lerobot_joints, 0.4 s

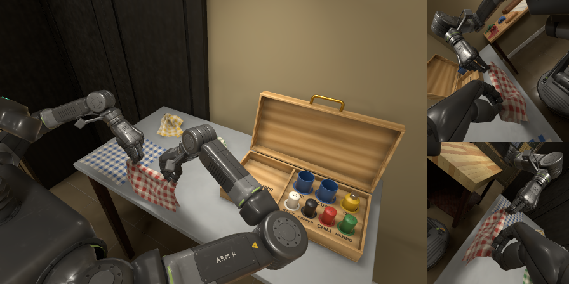R joints 80 36 -68 111 97 -72 -18, 390 -28 144, 0 0 -100, 0 100 0, 0, tips 16 41 122, 24 56 125, 6 56 125, -10 43 56, -22 42 51. L joints 74 56 -59 113 107 -77 -36, 389 162 145, 0 0 -100, 0 100 0, 0, tips 16 -54 121, 23 -66 124, 6 -61 123, -10 -43 56, -22 -42 51. Torso joints 278. Base. Camera 0 -440 724, 66 43 -62, 54 -84 -1
{"right_j1.pos": 80.2, "right_j2.pos": 36.4, "right_j3.pos": -68.0, "right_j4.pos": 110.8, "right_j5.pos": 96.6, "right_j6.pos": -71.7, "right_j7.pos": -18.3, "right_grip.pos": 0, "right_thumb_x.pos": 16.4, "right_thumb_y.pos": 41.4, "right_thumb_z.pos": 122.5, "right_index_x.pos": 24.0, "right_index_y.pos": 56.0, "right_index_z.pos": 124.9, "right_middle_x.pos": 5.9, "right_middle_y.pos": 55.5, "right_middle_z.pos": 124.5, "right_ring_x.pos": -9.9, "right_ring_y.pos": 42.7, "right_ring_z.pos": 56.1, "right_little_x.pos": -22.0, "right_little_y.pos": 42.1, "right_little_z.pos": 50.7, "left_j1.pos": 74.0, "left_j2.pos": 56.1, "left_j3.pos": -59.5, "left_j4.pos": 113.1, "left_j5.pos": 107.1, "left_j6.pos": -77.1, "left_j7.pos": -35.7, "left_grip.pos": 0, "left_thumb_x.pos": 15.8, "left_thumb_y.pos": -53.6, "left_thumb_z.pos": 120.6, "left_index_x.pos": 23.5, "left_index_y.pos": -65.7, "left_index_z.pos": 124.3, "left_middle_x.pos": 6.3, "left_middle_y.pos": -60.7, "left_middle_z.pos": 123.4, "left_ring_x.pos": -10.1, "left_ring_y.pos": -42.8, "left_ring_z.pos": 55.6, "left_little_x.pos": -21.8, "left_little_y.pos": -41.7, "left_little_z.pos": 50.8, "t1.pos": 277.7, "forward.pos": 0.0, "left.pos": 0.0, "turn_left.pos": 0.0}

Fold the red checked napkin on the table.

{"right_j1.pos": 77.6, "right_j2.pos": 34.9, "right_j3.pos": -69.1, "right_j4.pos": 105.1, "right_j5.pos": 95.1, "right_j6.pos": -70.5, "right_j7.pos": -23.9, "right_grip.pos": 0, "right_thumb_x.pos": 16.2, "right_thumb_y.pos": 49.7, "right_thumb_z.pos": 119.3, "right_index_x.pos": 22.4, "right_index_y.pos": 51.0, "right_index_z.pos": 123.2, "right_middle_x.pos": 5.6, "right_middle_y.pos": 51.3, "right_middle_z.pos": 122.6, "right_ring_x.pos": -10.0, "right_ring_y.pos": 42.8, "right_ring_z.pos": 56.0, "right_little_x.pos": -21.7, "right_little_y.pos": 42.2, "right_little_z.pos": 50.6, "left_j1.pos": 71.9, "left_j2.pos": 53.4, "left_j3.pos": -61.2, "left_j4.pos": 107.5, "left_j5.pos": 104.8, "left_j6.pos": -76.0, "left_j7.pos": -40.2, "left_grip.pos": 0, "left_thumb_x.pos": 16.4, "left_thumb_y.pos": -56.6, "left_thumb_z.pos": 119.3, "left_index_x.pos": 22.8, "left_index_y.pos": -63.0, "left_index_z.pos": 123.8, "left_middle_x.pos": 6.3, "left_middle_y.pos": -60.4, "left_middle_z.pos": 123.0, "left_ring_x.pos": -10.6, "left_ring_y.pos": -42.4, "left_ring_z.pos": 55.6, "left_little_x.pos": -21.3, "left_little_y.pos": -41.7, "left_little_z.pos": 50.8, "t1.pos": 277.8, "forward.pos": 0.1, "left.pos": 0.0, "turn_left.pos": 0.0}
